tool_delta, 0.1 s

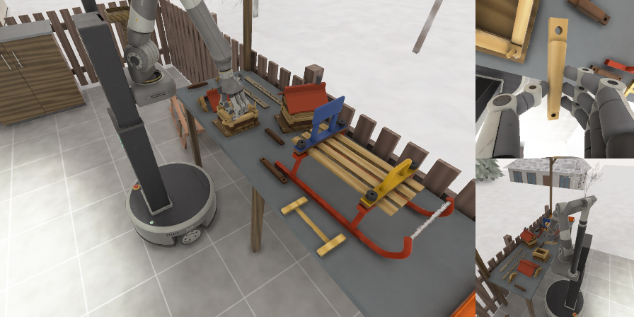R -27 684 1016, 17 97 -15, 75 -23 -63, 18, tips 0 -20 174, 30 21 177, 0 21 177, -30 21 177. Base. Camera 867, -1 69 72, 100 2 0

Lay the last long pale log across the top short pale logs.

R545478485500496516485t500522490i500487496m500487496r500487496 B500500500
